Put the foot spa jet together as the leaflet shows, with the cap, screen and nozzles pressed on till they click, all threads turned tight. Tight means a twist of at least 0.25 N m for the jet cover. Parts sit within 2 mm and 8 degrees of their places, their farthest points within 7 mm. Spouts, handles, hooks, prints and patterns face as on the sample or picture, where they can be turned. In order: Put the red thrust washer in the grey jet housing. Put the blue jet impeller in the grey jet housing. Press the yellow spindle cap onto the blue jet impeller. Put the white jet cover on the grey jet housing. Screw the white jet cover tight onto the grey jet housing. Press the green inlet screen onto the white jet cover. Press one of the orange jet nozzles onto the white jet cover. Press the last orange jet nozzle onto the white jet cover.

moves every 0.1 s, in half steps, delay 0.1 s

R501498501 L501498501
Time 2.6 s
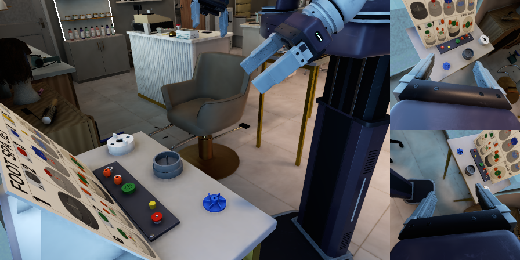C528 R513525466498575434414465463094e544419496 L526534364423564501496494600094e581429376

B505501506
B516503520
R497500497 B531505538
L491504492 B542508553
B546509558
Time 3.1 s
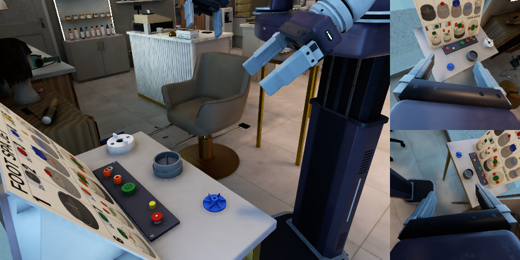C528 R505524456502575434417464457094e535419490 L527533356423564495489495599094e579429372

B543508554
R507498499 B533506542
B518503524
hold
hold
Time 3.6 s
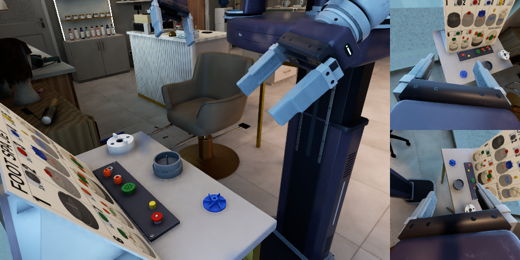C528 R488525431513576436424466444094e513419469 L524534335425565484474494596094e576429360

hold
hold
hold
hold
hold
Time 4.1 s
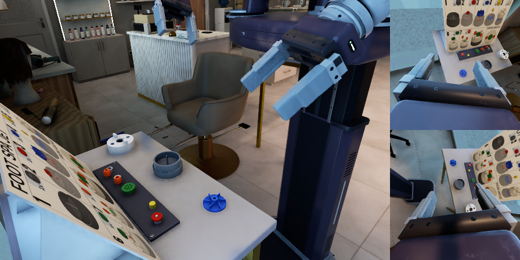C528 R489525433513575435424465445094e513419470 L525534337425564484474494596094e576429360

hold
hold
hold
R497502481500504497460 L512500487500494500500
R493508456502508496460 L525500470500486500500
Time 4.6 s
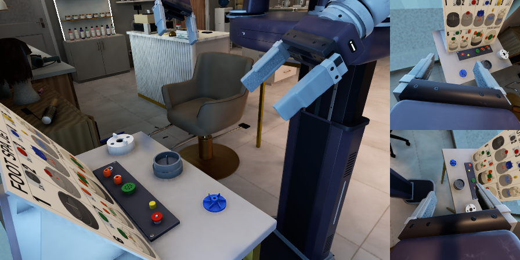C528 R489525433512575435424465445094e513419469 L525534337425564484474494596094e576429360

R487524428502512493460 L541500453500478500500
R484540410502516490483 L554500444500474500500
R483554403502520487500 L556500448500474500500
R482562404502522487500 L548498458500476500500
R482570407504522489500 L531498475500484500500
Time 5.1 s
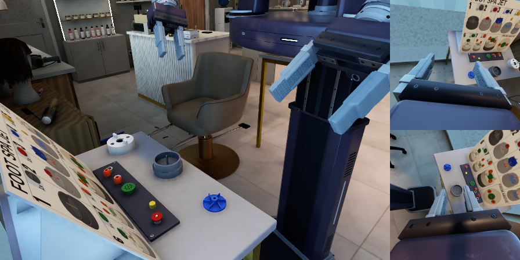C528 R486535412511576436415474455041e505425459 L537534325430564469455494589094e581429357

R483572411504520489500 L516498488499492499500
R483576414502522487500 L507500496
R481580415501522489500
R482582417502522490500
R484582418504522489500 L501498501
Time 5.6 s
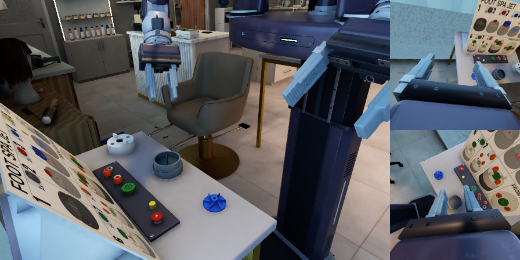C528 R481555388508577437406486470041e494442439 L540534322432564465450495587094e583429357

R486582421504522489500
R486580424502520490500
R489574430502518490500
R491564439501518492500
R494548454500514494500
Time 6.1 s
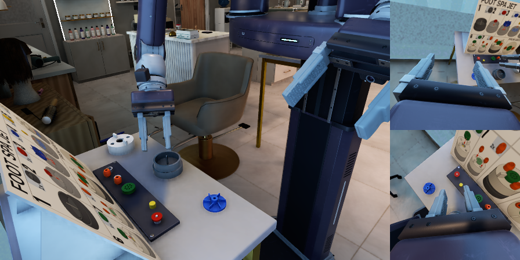C528 R477577368506579439401497486041e491464422 L540534322432564465451495587094e583429357

R496532469500510497500
R497516481500506497500
R499506493
hold
hold
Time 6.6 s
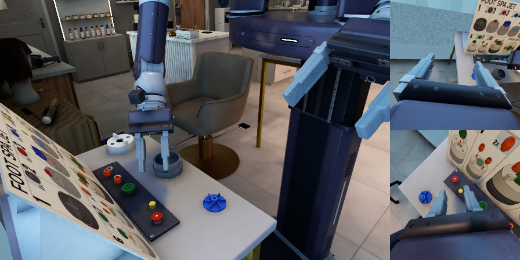C528 R477583361505579439400500492041e492473416 L540534322432564465451495587094e583429357

hold
hold
hold
L501496504
R501496504 L502496506
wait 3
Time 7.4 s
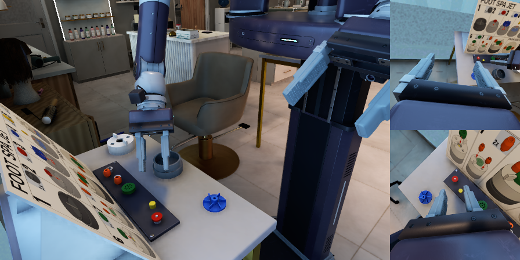C528 R477583362505579439400500492041e492473416 L540534322432564465451495587094e584429358

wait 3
R502506490
R503516476
R504528459
R505534448
R506538447
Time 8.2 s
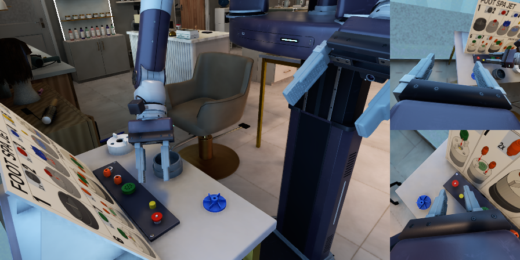C528 R477588355505579439400500492041e493477413 L540534322432564465451495587094e584429358

R504534451
R504530465
R503524476
R501516489
R500508497
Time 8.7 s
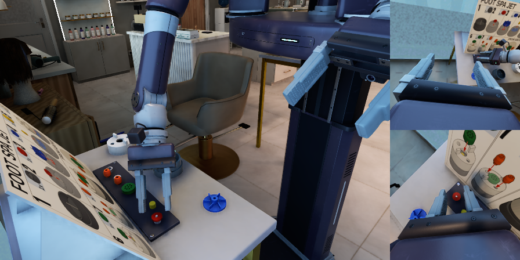C528 R478596344505579439400500492041e495489407 L540534322432564465451495587094e584429358

hold
hold
hold
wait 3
R501502501500500500494
R500508503
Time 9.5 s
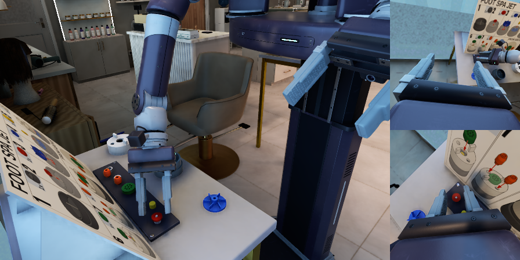C528 R478597344505579439400500493041e496491407 L540534322432564465451495587094e584429358

R501512504
R500512503
R501508501
R501506501
hold
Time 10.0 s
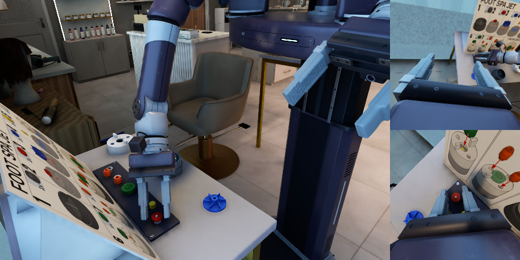C528 R478600344505579439400500493035e496494407 L540534322432564465451495587094e584429358

hold
hold
R500498503500500500482
hold
hold
hold
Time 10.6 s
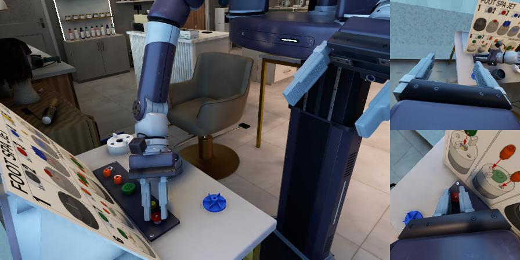C528 R478601344505579439400500493022e496494407 L540534322432564465451495587094e584429358

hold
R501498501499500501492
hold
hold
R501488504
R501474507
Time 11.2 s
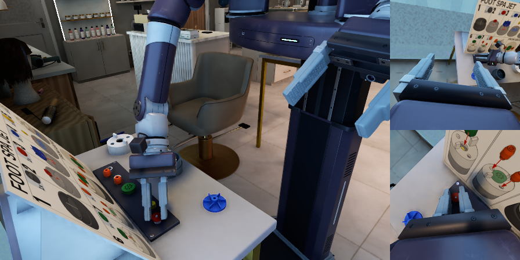C528 R478600344504579439400500493022e496494407 L540534322432564465451495587094e584429358

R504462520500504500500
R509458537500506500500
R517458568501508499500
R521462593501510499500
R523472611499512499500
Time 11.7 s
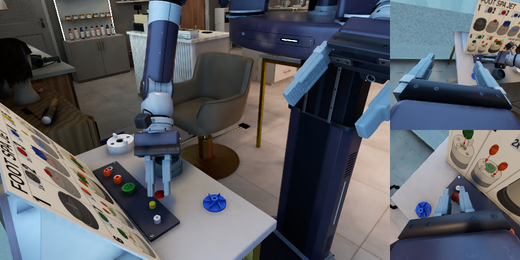C528 R480591354501579439400499498023e496483410 L540534322432564465451495587094e584429358

R521482615499512499500e492460545 Le501500501
R517490616500512500500
R509498612500512500500
R501504603500510500500
R490508589501510499500
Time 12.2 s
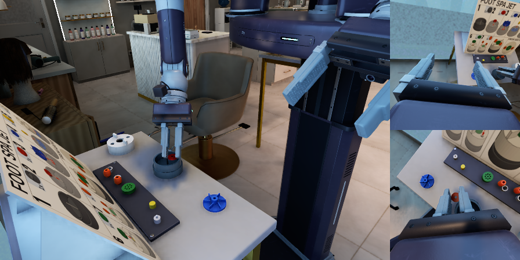C528 R484587383494578438400500509022e494473423 L540534322432564465451495587094e584429358

R482512564501508499500
R478512541
R483508520501502501500
R491504508
R497500503500502500500
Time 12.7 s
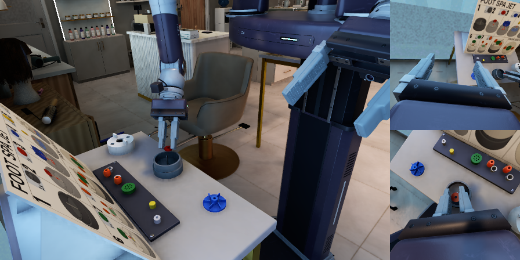C528 R480590395492579439401500513022e488475433 L540534322432564465451495587094e584429358

hold
hold
hold
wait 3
R500500497
R499500490
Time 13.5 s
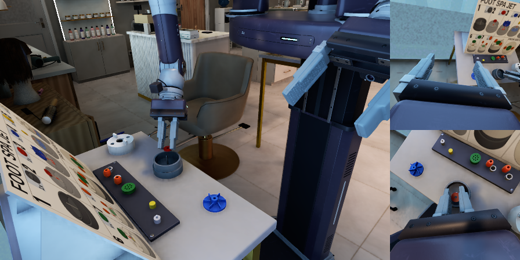C528 R479590395492579439401500514022e487475433 L540534322432564465451495587094e584429358

R498502489
R499504490 L501498501
R500506494
R499508499
R499508501
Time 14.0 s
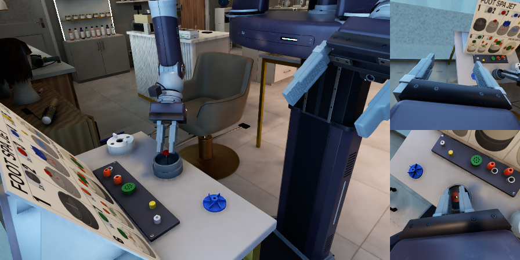C528 R479591392492579439401500514022e488476431 L540534322432564465451495587094e584429358

R501508501
R501506501
R501506501
hold
hold
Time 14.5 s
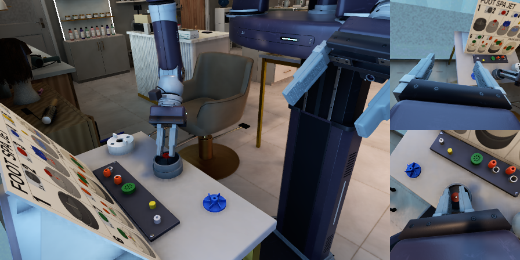C528 R479594392492579439401500514022e488479431 L540534322432564465451495587094e584429358

hold
R503508503
R503516503
R501520501
R500518503500500500504
R501514501
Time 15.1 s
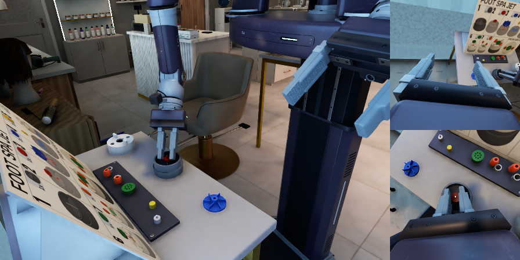C528 R479597392492579439401500514022e487482431 L540534322432564465451495587094e584429358

R501510501
R501506501
hold
hold
R501498501500500500510
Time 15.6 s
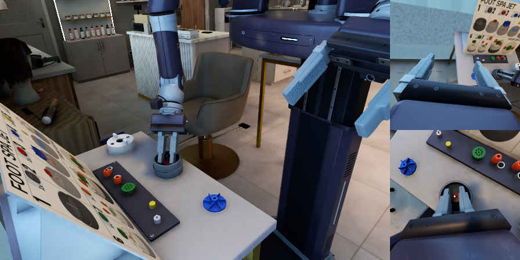C528 R479599392492579439401500514022e487485431 L540534322432564465451495587094e584429358

R501496501500500500504
hold
hold
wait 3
R501488501
R503476503
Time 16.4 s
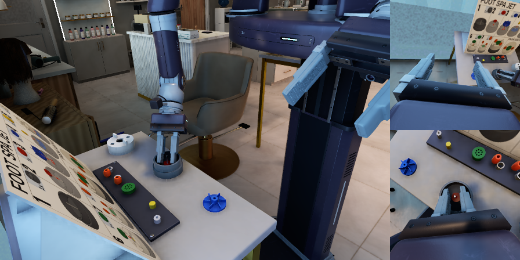C528 R479599392492579439401500514026e487484431 L540534322432564465451495587094e584429358

R501466501
R501458501
R507450496500494500500
R516448485500488500500
R538452461499482501500
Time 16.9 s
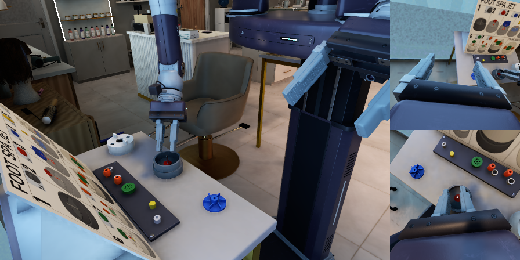C528 R480589392493579439401500511026e488475431 L540534322432564465451495587094e584429358

R558460438497478500500
R571482426499478499500
R574504424499476499500
R573524425499476499500
R568536429497476500500
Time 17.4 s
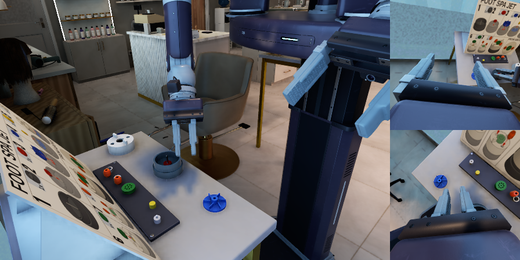C528 R495584374505578438400500492026e498469421 L540534322432564465451495587094e583429358

R560542439497480500500
R550542451497482500500
R537536467500486500500
R525528477500490500500
R515516490497494500500
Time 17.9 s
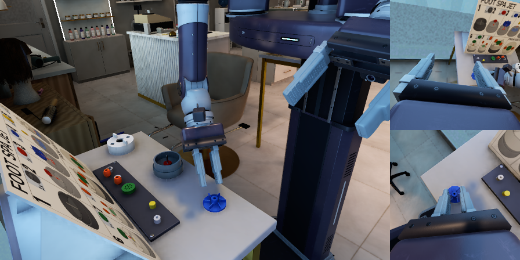C528 R508594361515578440403500476026e507480410 L540534322432564465451495587094e583429358

R506508498
hold
R501498501500500500500
hold
hold
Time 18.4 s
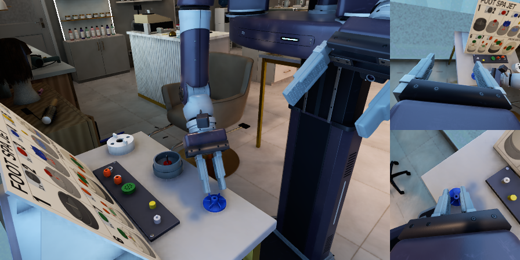C528 R509596359516578439403500474026e507483408 L540534322432564465451495587094e584429358

R503506500
R503514497
R503520497
R501522501
R500518503
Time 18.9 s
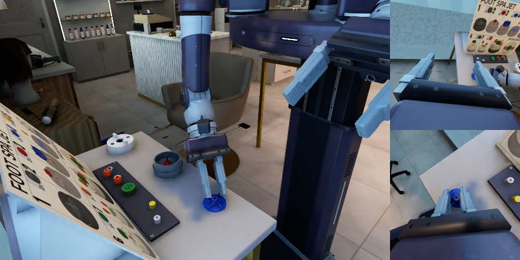C528 R510600358516578439403500474026e508486408 L540534322432564465451495587094e584429358

R500508503
hold
R501498501
hold
hold
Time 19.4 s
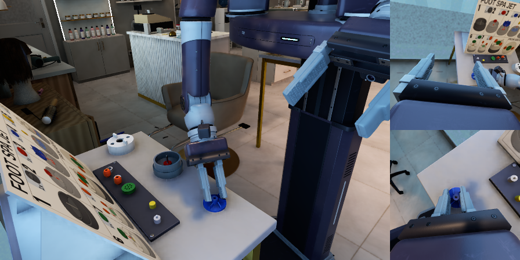C528 R510602358516578439403500474026e508489408 L540534322432564465451495587094e584429358

R500498503500500500484
hold
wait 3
R501500501500500500495
hold
hold
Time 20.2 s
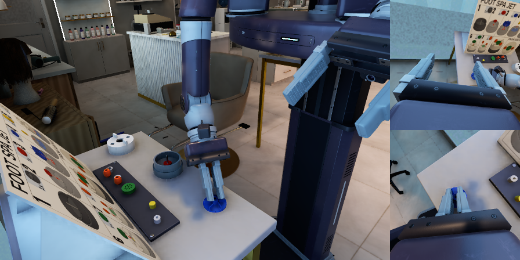C528 R510602358516578439403500474014e508489408 L540534322432564465451495587094e584429358

R500494503
R500484506
R496466511500504500500
R490452522500510500500
R476444548500518500500
R463442573500522500500
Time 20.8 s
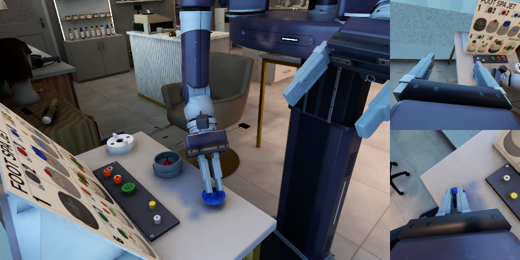C528 R509595360514578439402500478014e508482409 L540534322432564465451495587094e584429358

R453454589500524500500
R448468592500524500500
R442480591500524500500e450478552 Le501500501
R436488588500524500500
R434498577500522500500
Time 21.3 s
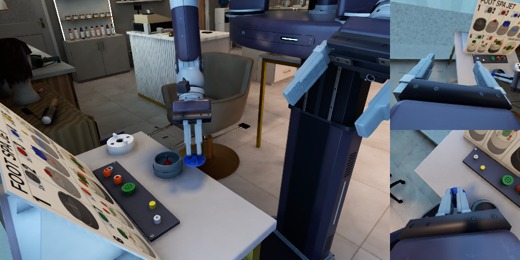C528 R497585382501578437400500499014e499470422 L540534322432564465451495587094e584429358

R437506561501520501500
R448510541501516501500
R460510522501512501500
R475506508
R487502503500504500500
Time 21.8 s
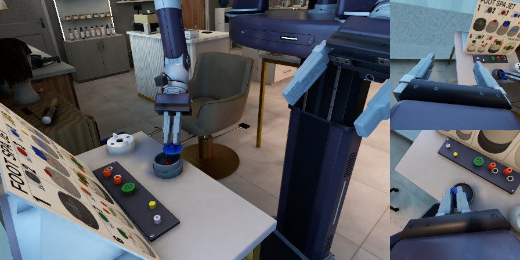C528 R482586395491578438401500514014e489472433 L540534322432564465451495587094e584429358

hold
hold
hold
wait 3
R497500497
R495500491
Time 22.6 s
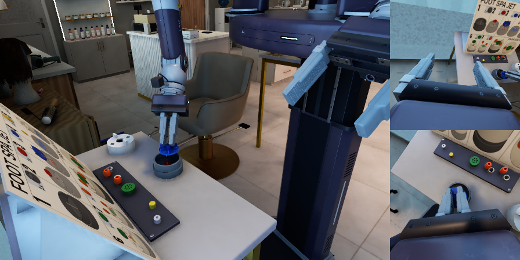C528 R480587395490578438401500516014e489472433 L540534322432564465451495587094e584429358

R494502490
R495504491
R497508497
R500508500
R500508503
